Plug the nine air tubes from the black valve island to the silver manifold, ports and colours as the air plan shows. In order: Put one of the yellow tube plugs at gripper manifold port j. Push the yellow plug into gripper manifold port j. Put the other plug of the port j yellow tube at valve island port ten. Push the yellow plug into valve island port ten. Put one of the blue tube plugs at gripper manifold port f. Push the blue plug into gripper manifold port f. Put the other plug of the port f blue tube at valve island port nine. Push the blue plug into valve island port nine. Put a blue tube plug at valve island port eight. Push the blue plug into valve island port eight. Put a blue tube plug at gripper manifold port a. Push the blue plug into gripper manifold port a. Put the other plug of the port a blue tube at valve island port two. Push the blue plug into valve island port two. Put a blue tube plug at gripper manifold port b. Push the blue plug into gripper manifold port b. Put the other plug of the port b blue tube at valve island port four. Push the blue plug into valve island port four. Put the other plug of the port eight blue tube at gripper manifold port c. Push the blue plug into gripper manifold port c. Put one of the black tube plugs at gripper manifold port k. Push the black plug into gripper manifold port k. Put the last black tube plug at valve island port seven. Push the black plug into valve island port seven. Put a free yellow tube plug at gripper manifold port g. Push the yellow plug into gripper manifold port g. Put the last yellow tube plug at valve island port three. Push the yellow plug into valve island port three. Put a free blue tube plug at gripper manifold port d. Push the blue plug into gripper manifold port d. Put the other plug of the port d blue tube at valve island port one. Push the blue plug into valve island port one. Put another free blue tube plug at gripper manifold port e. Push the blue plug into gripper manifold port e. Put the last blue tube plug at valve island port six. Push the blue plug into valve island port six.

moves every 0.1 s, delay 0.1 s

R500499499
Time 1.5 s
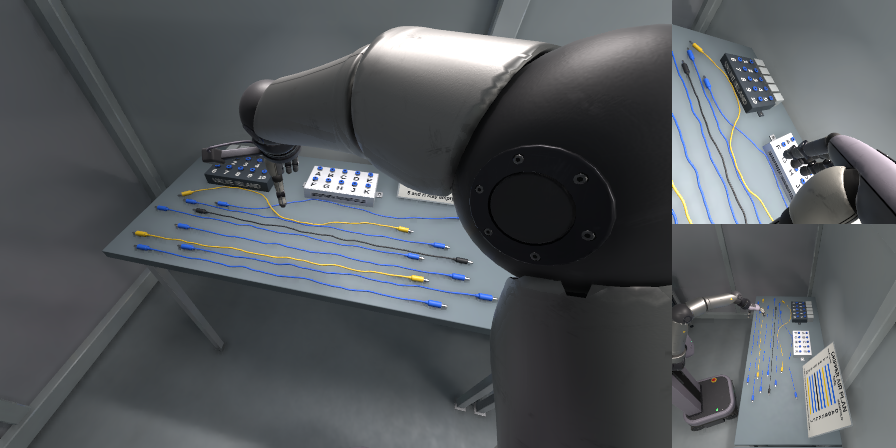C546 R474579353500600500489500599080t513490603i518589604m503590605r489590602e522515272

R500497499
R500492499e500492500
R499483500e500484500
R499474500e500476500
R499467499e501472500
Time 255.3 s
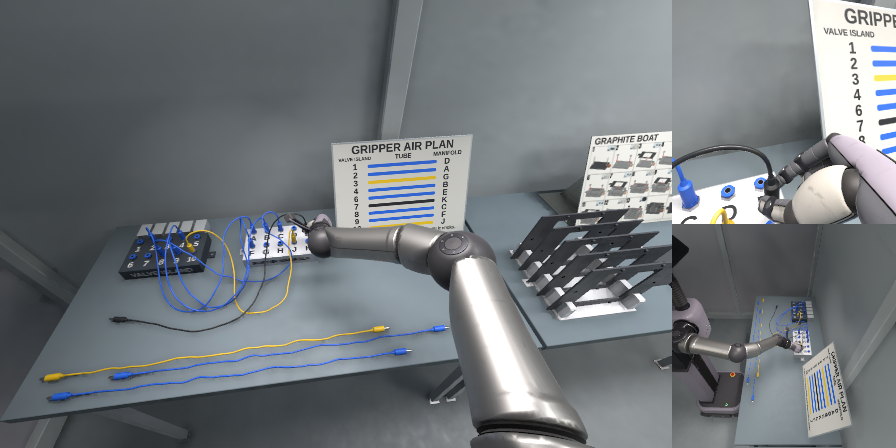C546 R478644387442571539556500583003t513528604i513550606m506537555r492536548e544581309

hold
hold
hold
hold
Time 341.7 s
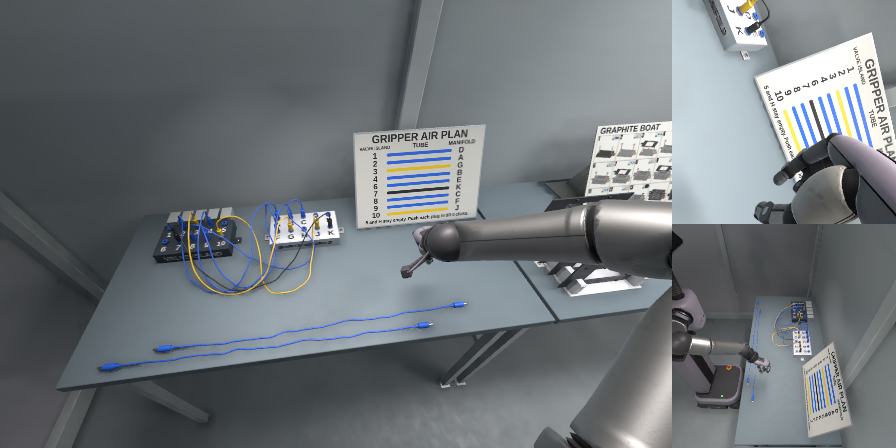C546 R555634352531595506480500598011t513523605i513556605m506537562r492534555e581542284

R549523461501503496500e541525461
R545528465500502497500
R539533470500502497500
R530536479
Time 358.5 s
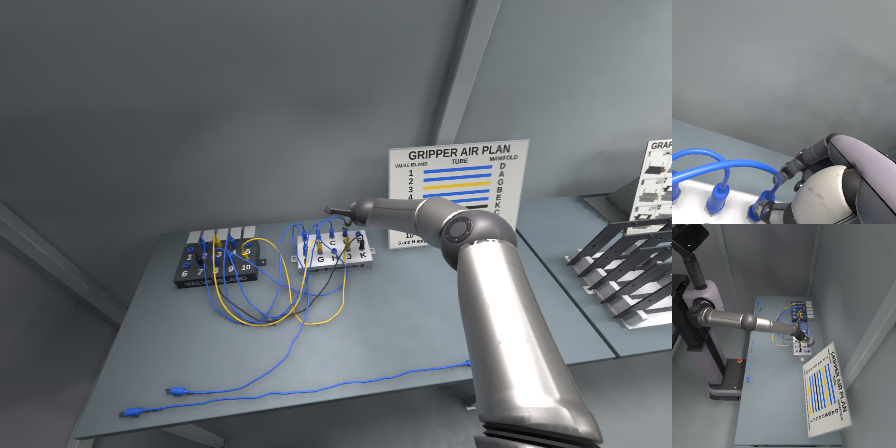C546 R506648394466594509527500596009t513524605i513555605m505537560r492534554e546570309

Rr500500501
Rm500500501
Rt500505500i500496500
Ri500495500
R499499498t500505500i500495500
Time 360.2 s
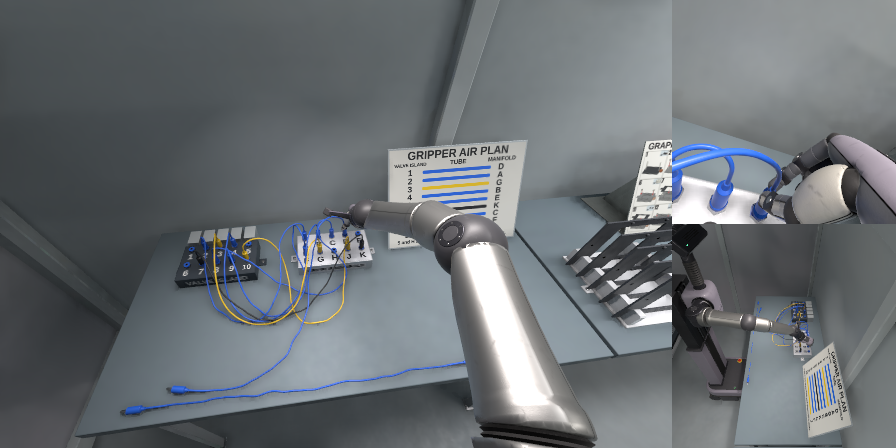C545 R505650396466593511527499596000t515531604i514546605m505537557r492534551e544572311

hold
R500510499
hold
hold
R500504498
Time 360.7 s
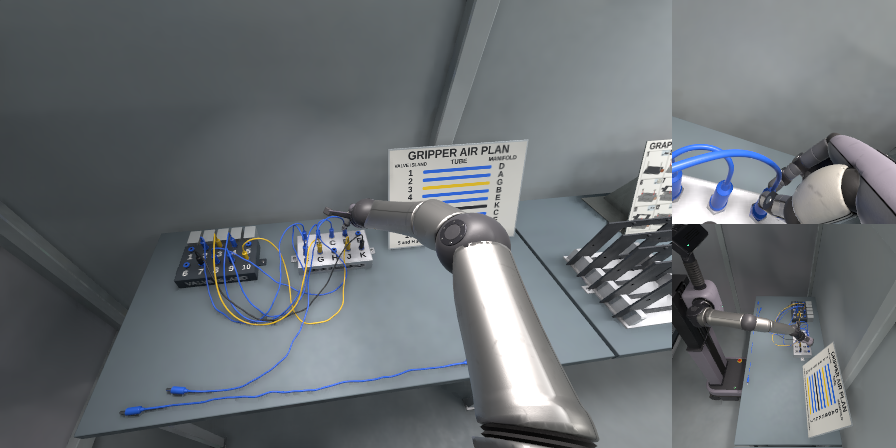C546 R506649395466594510527499596000t515531604i514546605m505537556r492535550e544572311

R501500498
R502499499
R501501499t499507498m500500501
R500507499i500494498
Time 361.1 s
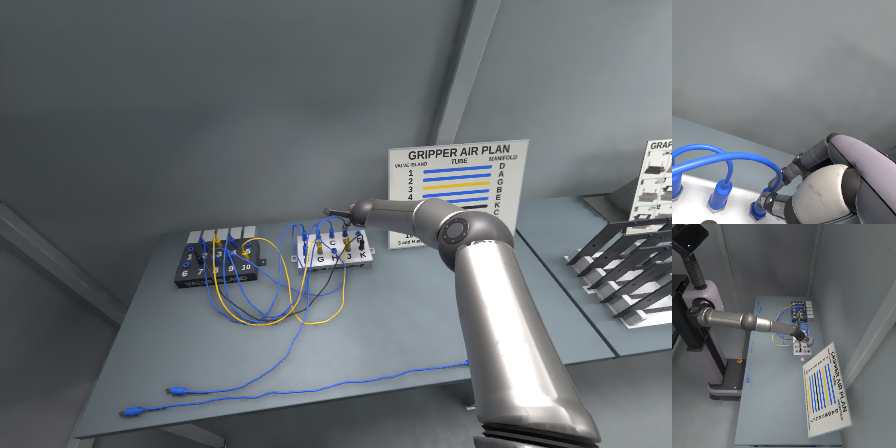C546 R506649394467594510527500596000t514531604i514546605m505537556r492535550e545570310

R499512499t500509497i501492497m500501500r500501499
R499516499m500501498r500501498
R499519499t499507498i501494498
R499519499
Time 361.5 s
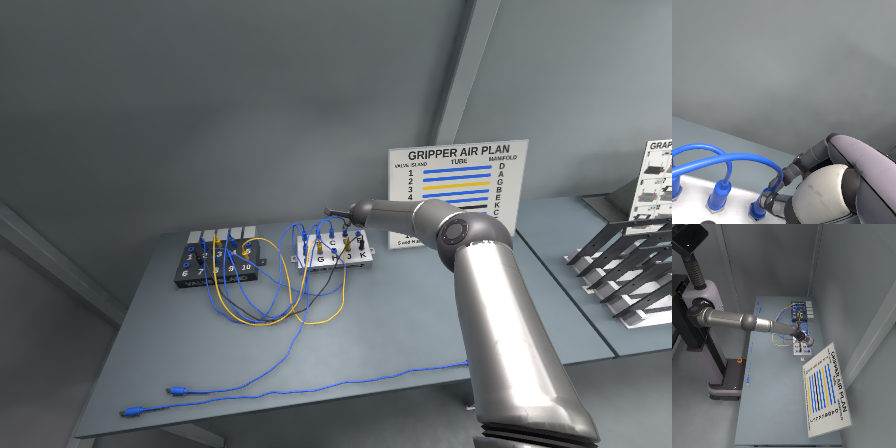C546 R506650395466594510527499596000t514531604i514546605m505537556r492535549e545572310

hold
R499510499t499507498m500499500r500500501
R499506499m500499501
R500505499
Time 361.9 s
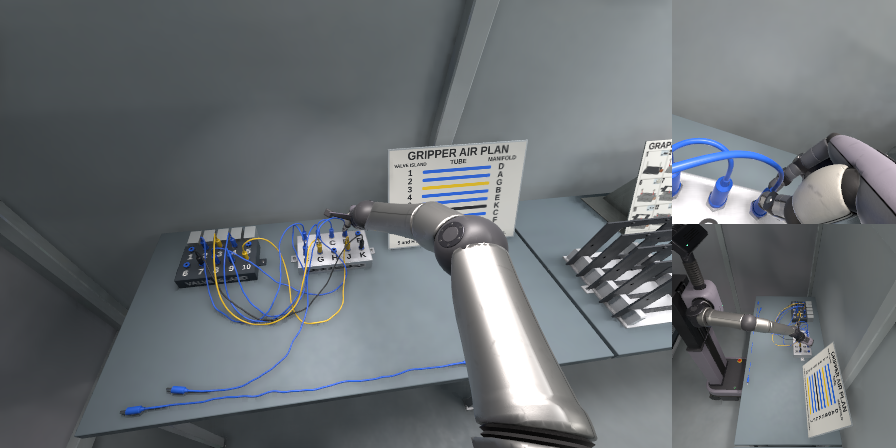C546 R506651395466594511527499596000t514531604i514546605m505538555r492536548e544573311

hold
hold
hold
R499502499r500499500
R500499499t499503499i500498499m500500502r500499502
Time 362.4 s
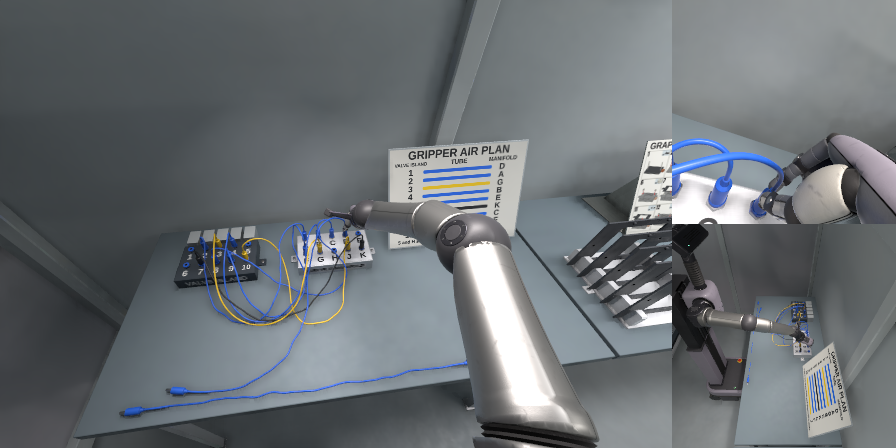C546 R506650394466594510527500596000t514531604i514546605m505537556r492536549e545572310

R501490498t499497500i500504500m500499503r500499504
R503479498t499493500i499508500m500500506r500499505
R506465497500500501500t499492500i499509500r500499504
R508454494501499503500t499494500
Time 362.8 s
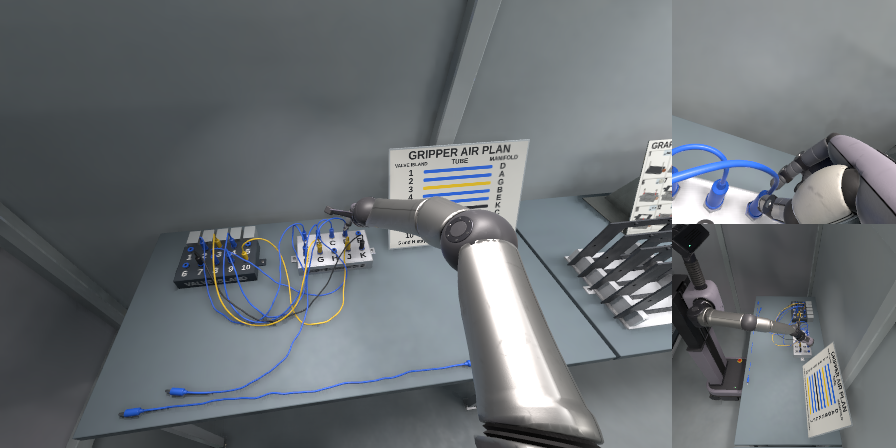C546 R507647393467594509527500596004t513527604i513551605m505536560r492534554e546570309

R509450485502498505500i500503500
R507453473502498508500m500500501r500500501
R503466457502497509500
R499479444501497510500
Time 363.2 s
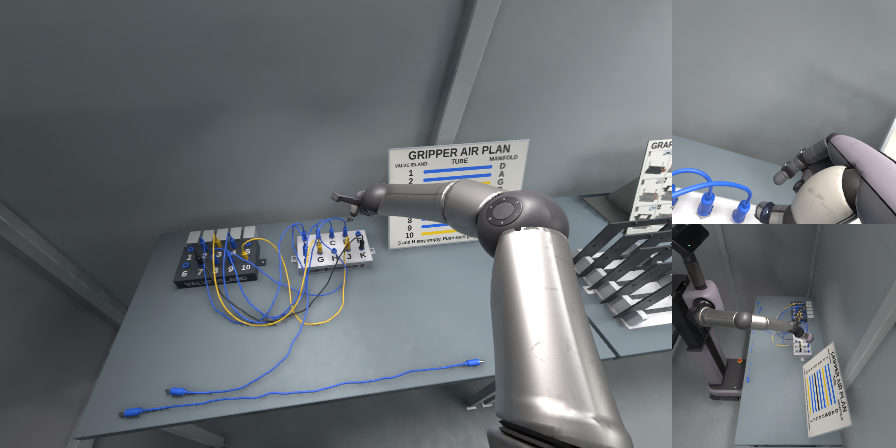C546 R509632388460591511525500597011t512523604i513556605m505537562r492534555e556556304

R496490437501497510500
R494495437501497510500
R493496443502497509500
R494496452502497508500
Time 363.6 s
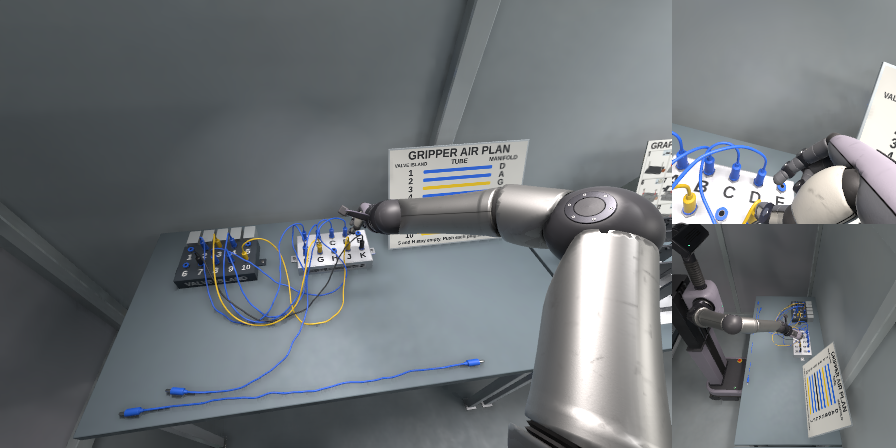C546 R509630372452587510523501597011t512523604i513556605m505537563r492534556e567552299

R495496467
R496497481
hold
hold
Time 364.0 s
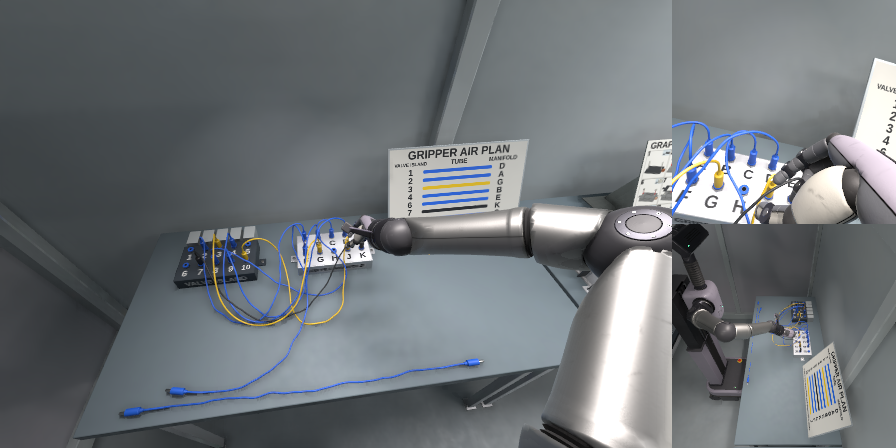C546 R507629362447584511521500598011t512523604i513556605m505537563r492534556e576555294

hold
R500500499
hold
B498505500
B494514500
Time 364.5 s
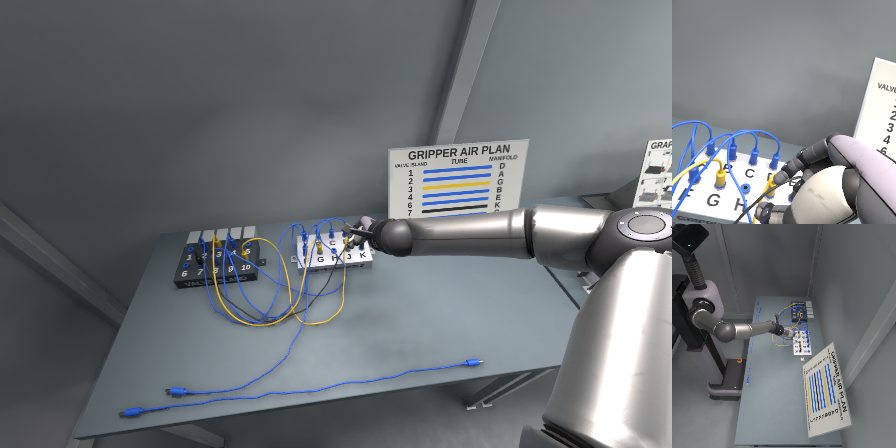C546 R507629361447584511521501598011t512523604i513556605m505537563r492534556e577555294

B489525500
B484535500
B480544500
B477551500
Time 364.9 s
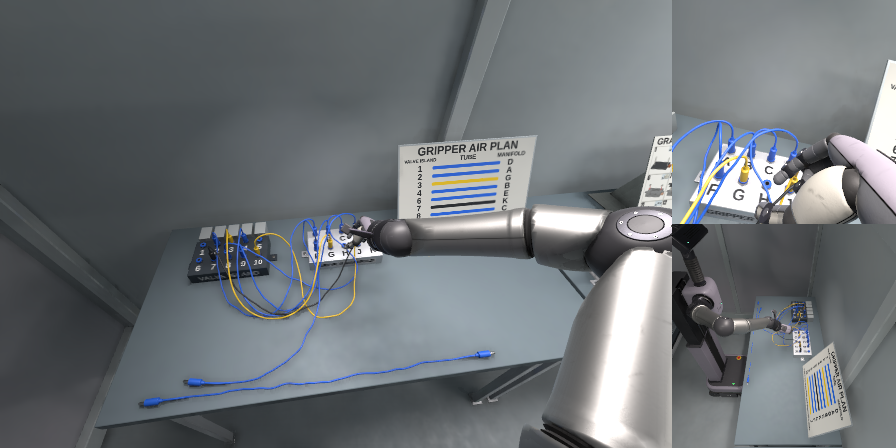C546 R507629361447584510521501598011t512523604i513556605m505537563r492534556e576555294

B475557500
B473561500
B471564500
B471565500
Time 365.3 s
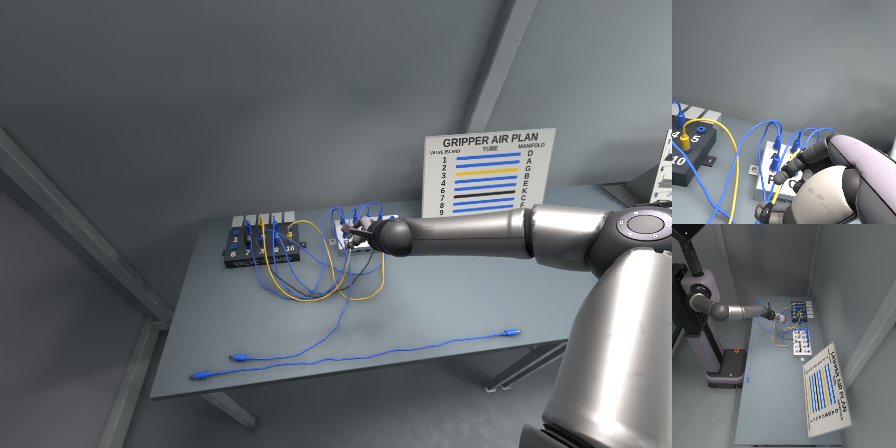C546 R507629361447584510521501598011t512523604i513556605m505537563r492534556e580555296

B471564500
B473561500
B475557500
B478551500
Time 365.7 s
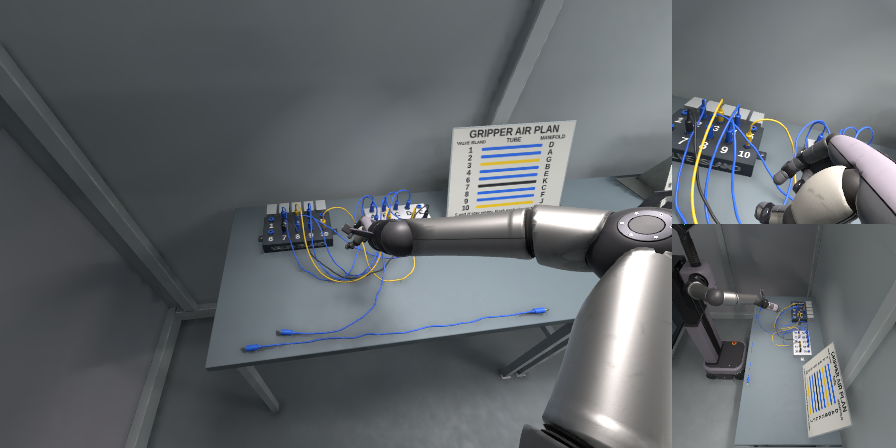C546 R507629362447584511521501598011t512523604i513556605m505537563r492534556e580555296

B481543500
B485534500
B489524500
B493514500
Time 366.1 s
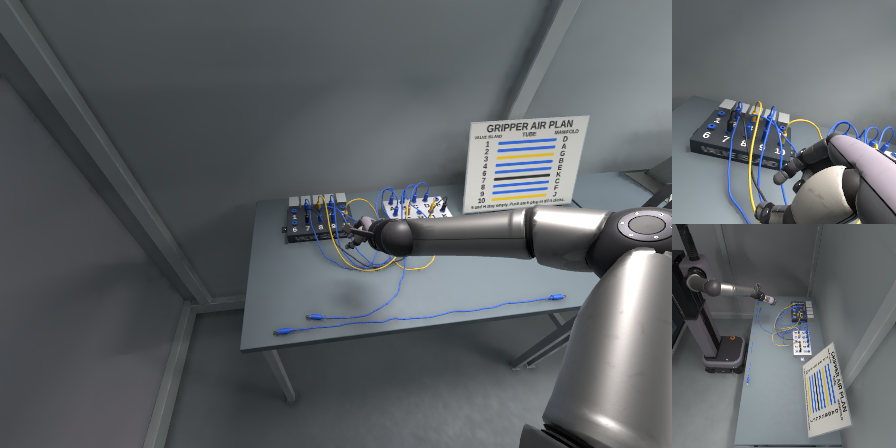C546 R508629362448584511521500598011t512523604i513556605m505537563r492534556e579555295

hold
hold
hold
hold
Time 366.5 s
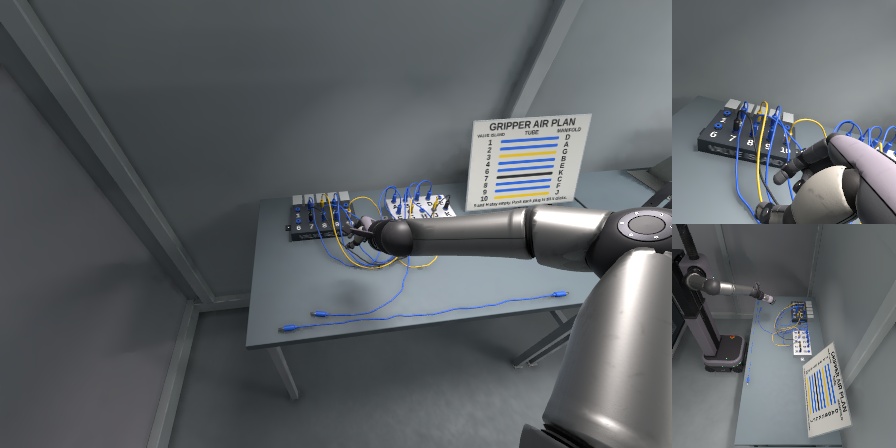C546 R507629361447584511521501598011t512523604i513556605m505537563r492534556e577555294

hold
hold
hold
hold
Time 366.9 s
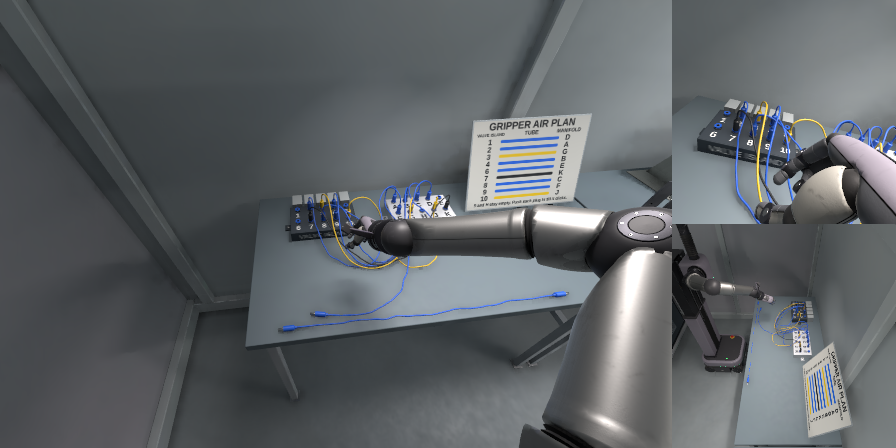C546 R507629361447584511521501598011t512523604i513556605m505537563r492534556e577555294

R498507488500499502500
R497514475501499504500
R496523459502498507500
R495528450502498509500
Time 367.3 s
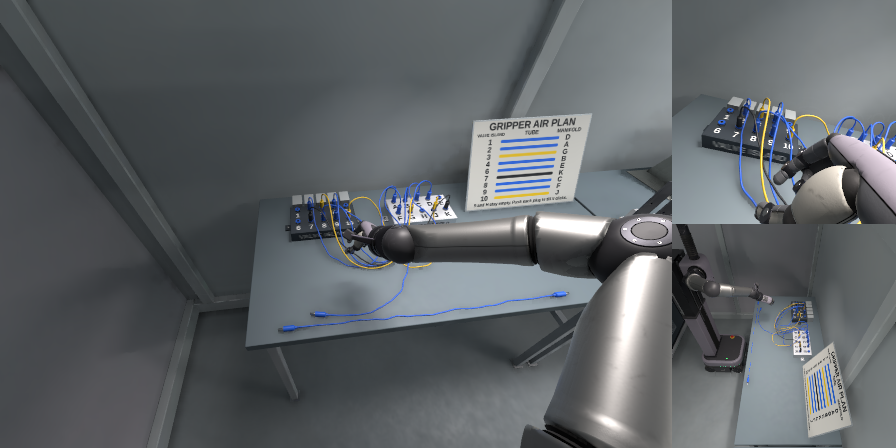C546 R507632356445583510520501598011t512523604i513556605m505537563r492534556e581559292

R494531444503497511500
R493534443503497511500
R492536447503497511500
R490538455502498510500
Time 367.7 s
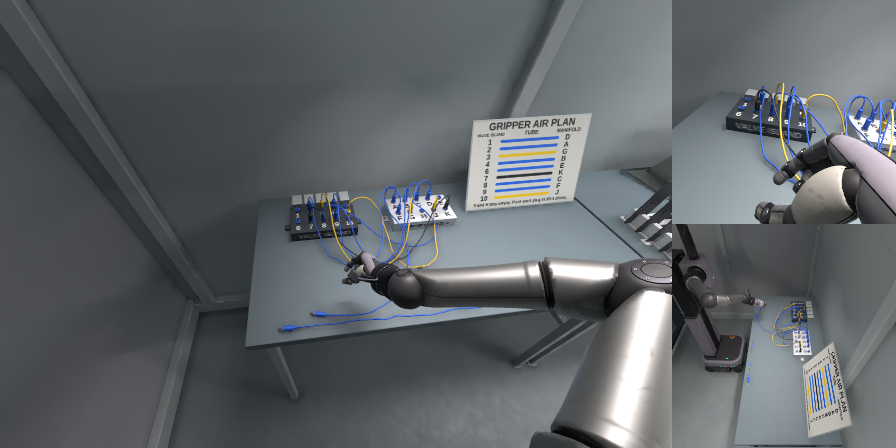C546 R505642340436576511517500599011t512523604i513556605m505537563r492534556e589573287

R487539468501498508500
R485538480
R485534490
R487528496
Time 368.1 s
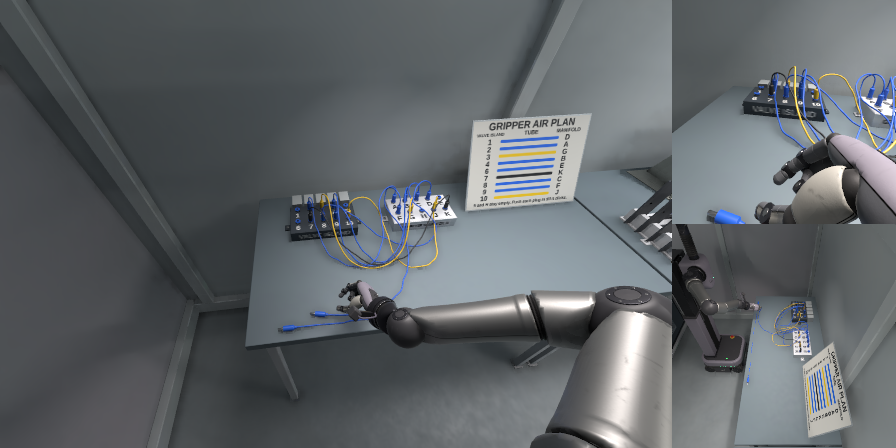C546 R501654332431571511515500599011t512523604i513556605m505537563r492534556e588583288

R491518498501500501500
R495510499
hold
R499501500500500500500
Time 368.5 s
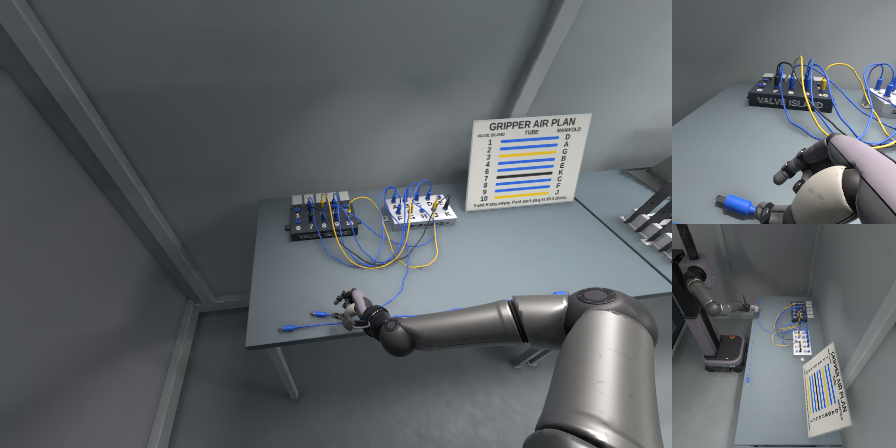C546 R499658331430571511515500599011t512523604i513556605m505537563r492534556e586586289

hold
hold
R484505502500498500500t500502500i499498500e489508508
R471511504500496500500t501504500i500498500m500500499
R468517504500494500500t500502500m499500500
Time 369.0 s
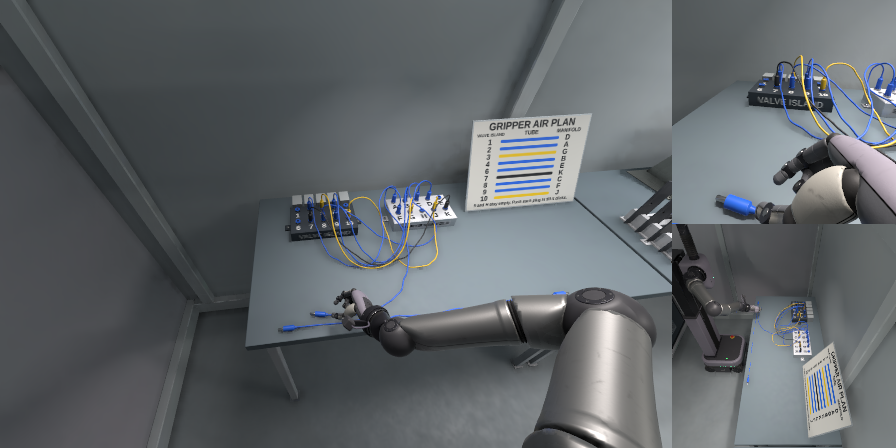C546 R498659332430571511515500599010t512523604i513556605m505537563r492534556e585587290

R476520503500494500500t500503500i500498500
R486519501500494500500t501507498i501493498m500500498r500500498
R493517500500494500500t500501500i500499500m501500500r500500499
R496513500t500497501i500502501r500500501
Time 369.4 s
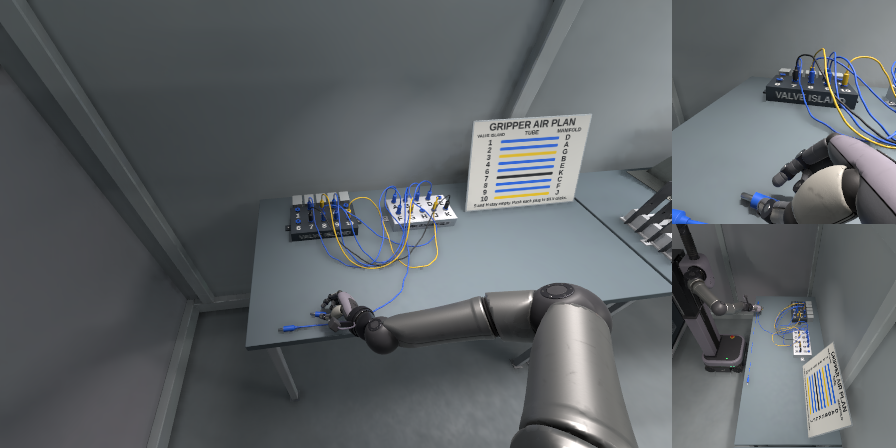C546 R490665333429571506508500600002t513529604i514551604m505537561r492534555e579592294

R497510500t499495501i499504501m500500501r500500501
R497507500
R498503500
hold
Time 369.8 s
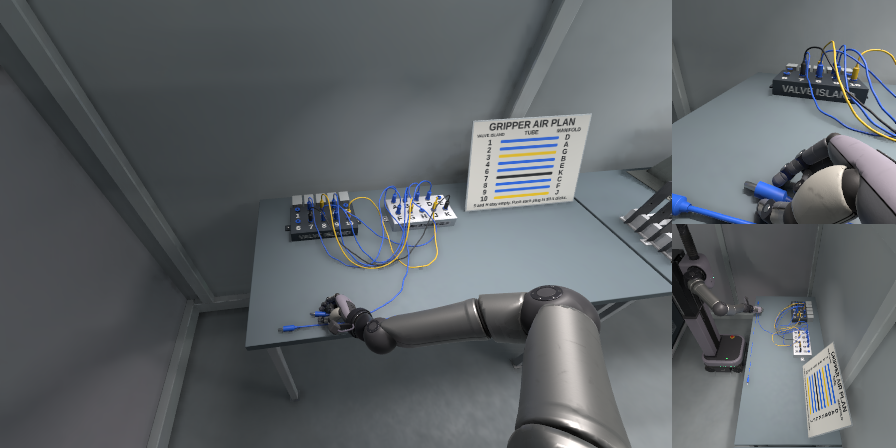C546 R489668333429571504505500600007t513525604i513554605m505537562r492534556e577594295

hold
Rt499504500i500497500
R499500499
Rt499505500i500496500
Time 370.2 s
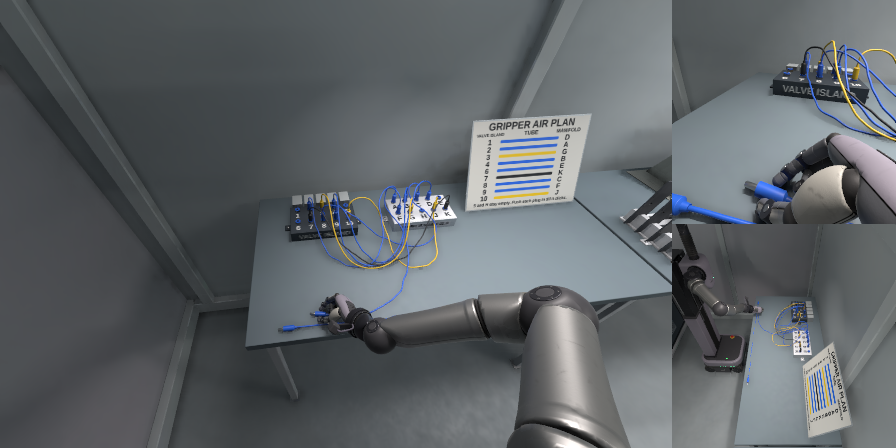C546 R489668333429571504505500600005t514527605i513552605m505537562r492534556e577594295

Rt499505500i500496500
Rt499502499i500498499
Rt500507498i501494498m500500499r500500499
Rt500511496i502489496m500500497r500500497
R499499500t500509497i501492498
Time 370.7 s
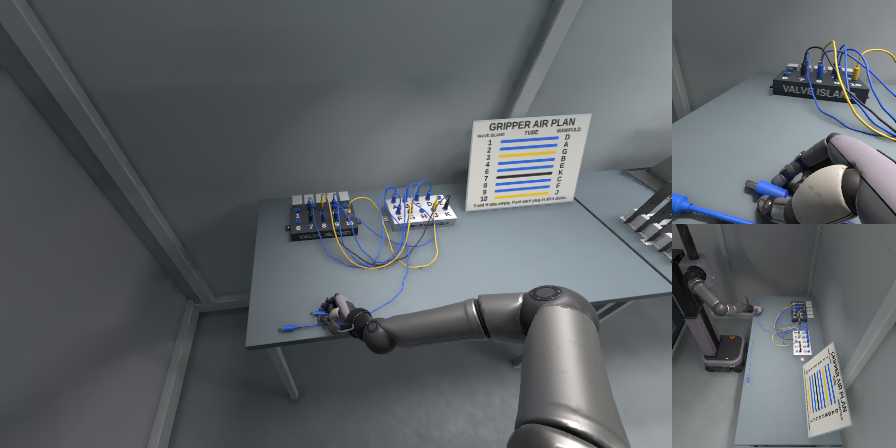C546 R489668333429571504505500600003t514528605i513551605m505537562r492534555e577594295

R500492500500500499500t499505499i500496499m500500497
R501483500501499498500m500500497r500500498
R503469500502498493500t500504499r500500498
R506460501503497488500m500500497r500500498
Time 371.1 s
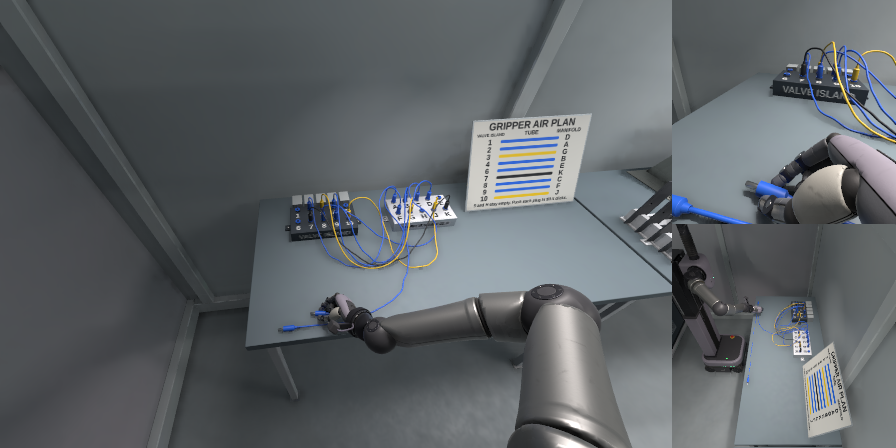C546 R490666333430571504505500600003t513528605i513551605m505537558r492534552e578590295

R505455504504495483500
R503457509504494479500t501506498i501495498r500501499
R499461514504493477500t501507498i501494498m500500499r500501499e480443513
R497465519505493476500t501508497i501493497m500501498r500501498e472444513
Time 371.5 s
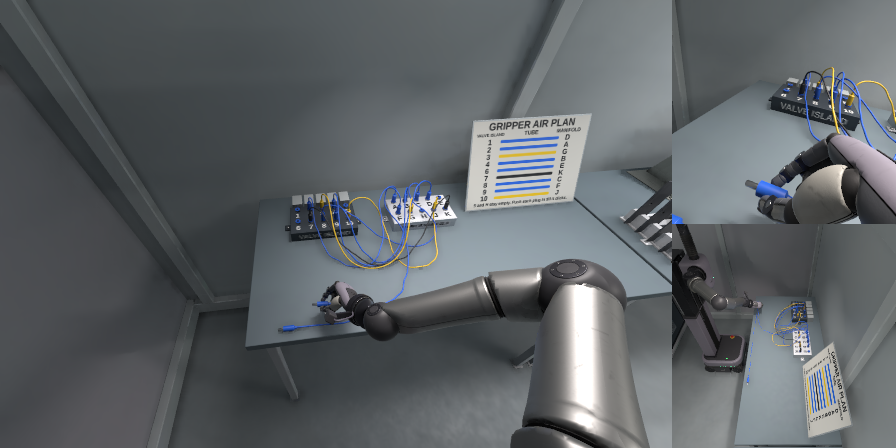C546 R491655334440580504501496600003t513528605i513551605m505537556r492534550e577578298

R494468522505494476500t500509497i501491497
R493470524505494476500t500507498i501493498r500501498
R492470525505494476500t500504499i501496499
R492471525505494476500
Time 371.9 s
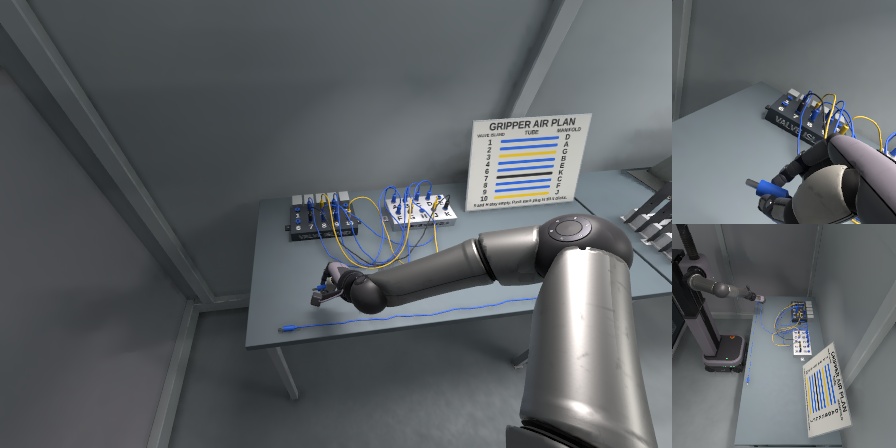C546 R491645340461592505492492599003t513529604i513551605m506538554r492535548e568562301

R491470525506494476500m500499501r500500501
R491471525506493476500
R491471525506493476500
R492472523505494477500
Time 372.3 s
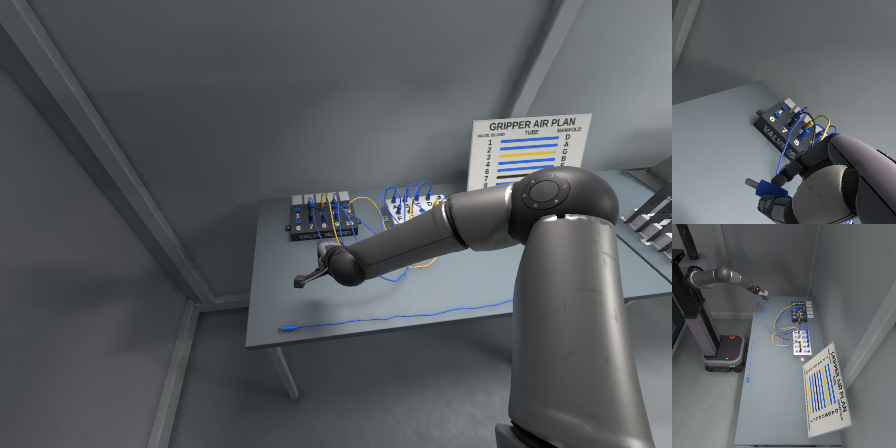C546 R489637348485598508483489598003t513529604i514551605m506537554r492536548e553546302

R493479517504496483500
hold
hold
hold
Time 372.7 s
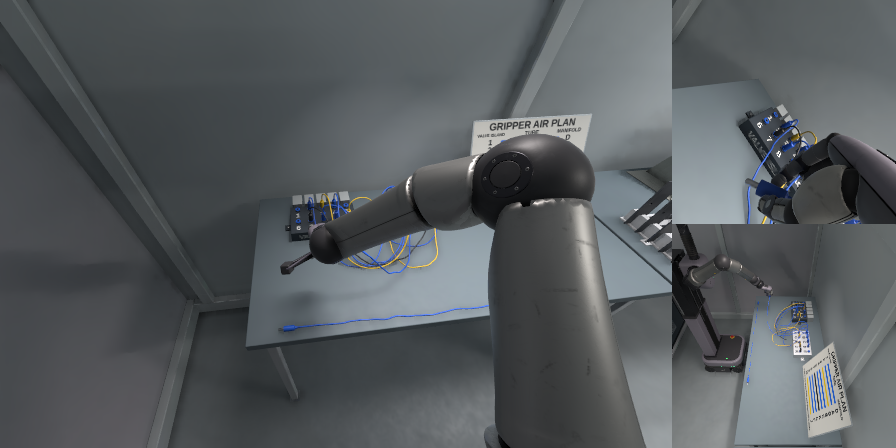C546 R488630354504599512476489596003t513529604i514551605m506537555r492536549e541538299

hold
hold
R499499499
B505503500
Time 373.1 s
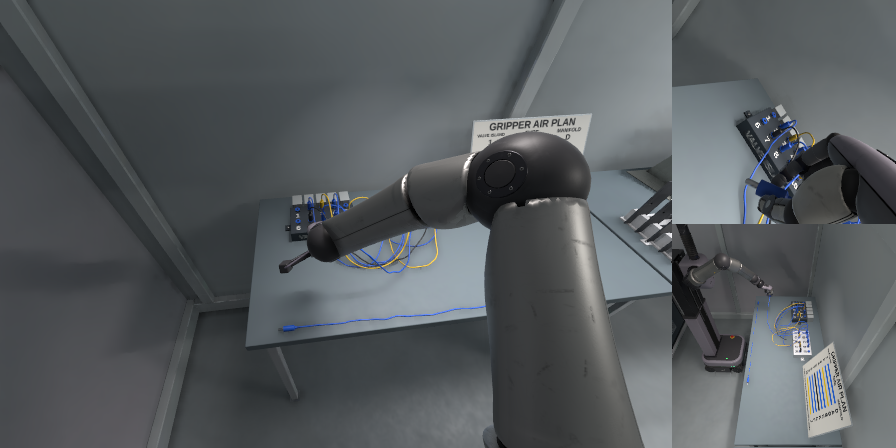C546 R488630355505599513475489596003t513529604i514551605m506537555r492536549e539537299

B515511500
B528520501
B539528502
Rt502505499i500496499m500500501 B546533502
